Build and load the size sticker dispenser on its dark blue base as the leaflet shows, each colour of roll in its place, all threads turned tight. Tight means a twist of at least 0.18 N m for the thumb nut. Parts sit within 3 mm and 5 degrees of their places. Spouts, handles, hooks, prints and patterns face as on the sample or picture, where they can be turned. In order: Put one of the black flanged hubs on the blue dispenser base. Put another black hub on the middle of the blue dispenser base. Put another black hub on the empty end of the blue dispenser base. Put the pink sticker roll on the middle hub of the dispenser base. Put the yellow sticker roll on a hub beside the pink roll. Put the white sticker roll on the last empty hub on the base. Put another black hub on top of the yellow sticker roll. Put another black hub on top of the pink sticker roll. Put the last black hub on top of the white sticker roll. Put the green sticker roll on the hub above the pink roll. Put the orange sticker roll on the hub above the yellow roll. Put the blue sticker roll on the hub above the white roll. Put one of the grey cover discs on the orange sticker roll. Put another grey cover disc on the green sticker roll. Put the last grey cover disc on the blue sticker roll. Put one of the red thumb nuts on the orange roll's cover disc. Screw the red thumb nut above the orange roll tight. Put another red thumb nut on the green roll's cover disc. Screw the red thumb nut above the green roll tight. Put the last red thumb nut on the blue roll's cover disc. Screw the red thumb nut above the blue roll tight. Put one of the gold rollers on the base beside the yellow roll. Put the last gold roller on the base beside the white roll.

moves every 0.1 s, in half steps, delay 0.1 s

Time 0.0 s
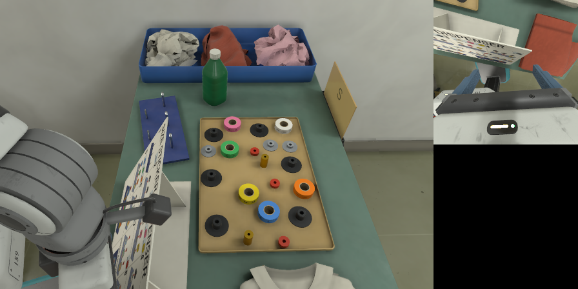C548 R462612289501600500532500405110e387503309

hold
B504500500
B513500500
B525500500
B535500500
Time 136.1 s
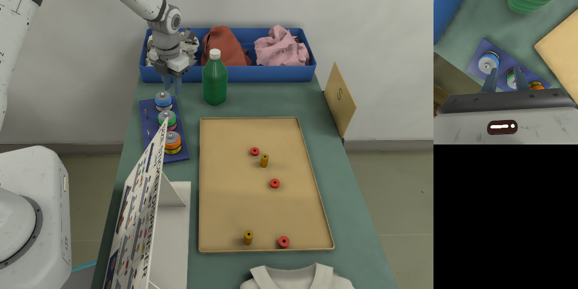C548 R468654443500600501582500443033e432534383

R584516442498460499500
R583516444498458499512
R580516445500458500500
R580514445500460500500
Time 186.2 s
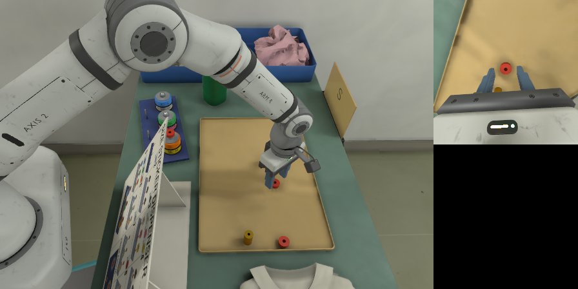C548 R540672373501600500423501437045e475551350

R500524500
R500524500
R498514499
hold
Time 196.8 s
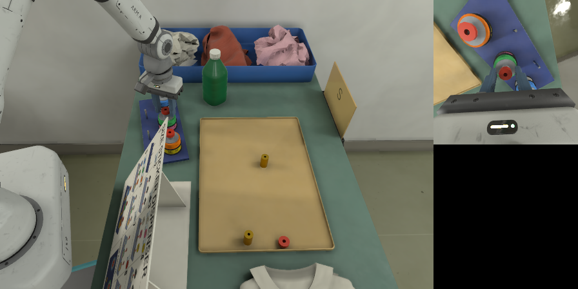C548 R461662428500600501406500535037e431530380

R500498500500410500500
R500500500500386500500
R500500500500380500500
R500500500500380500500
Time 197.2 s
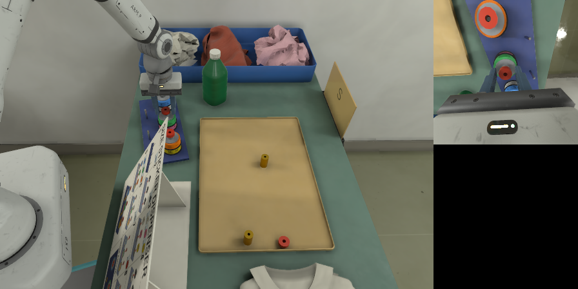C548 R461661428500600500401500485037e431530380

R500500500500380500500
R500500500500380500500
R500500500500380500500
R498500499500380500500
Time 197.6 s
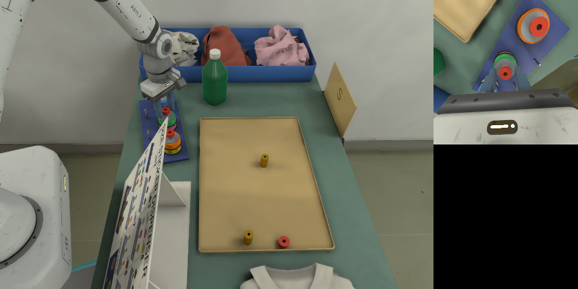C548 R461662428500600501445501417037e431530380

R498498499499380502500
R500500500499378502500
R502500501500378500500
R501500498500380500500
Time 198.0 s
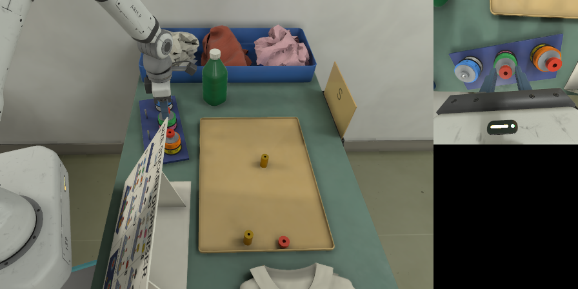C548 R461661428500600500525500403037e431530380

R498498499500380500500
R500500500500380500500
R500500500500380500500
R500500500500380500500
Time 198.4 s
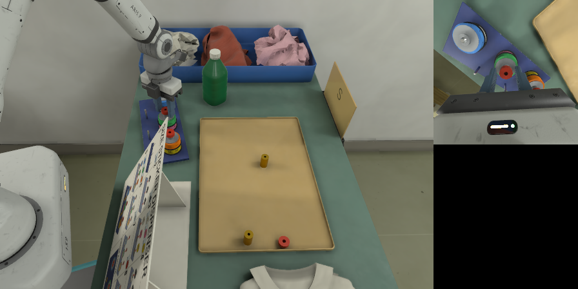C548 R461661428500600501589500454037e431530380

R500500500500380500500
R500500500500380500500
R500500500500380500500
R500498500500380500500
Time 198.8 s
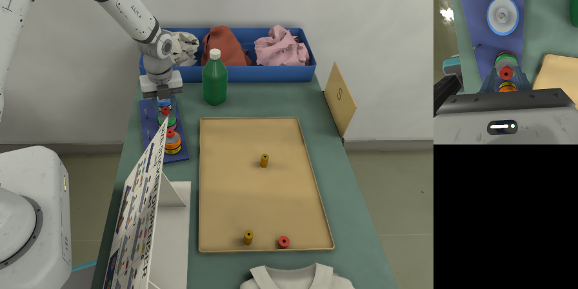C548 R461662428500600501594500535037e431530380

R500498500500380500500
R500500500500378500500
R500500500500378500500
R500500500500380500500
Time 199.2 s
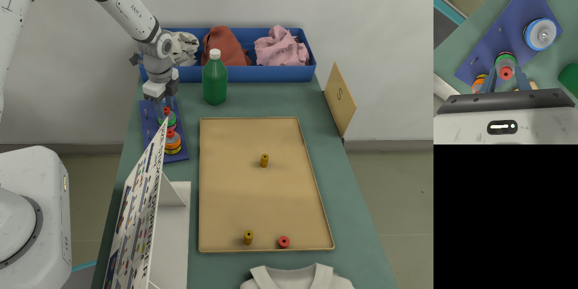C548 R461661428500600500546500589037e431530380

R500500500500380500500
R498500499500380500500
R500500500500388500500
R500498500500426500500
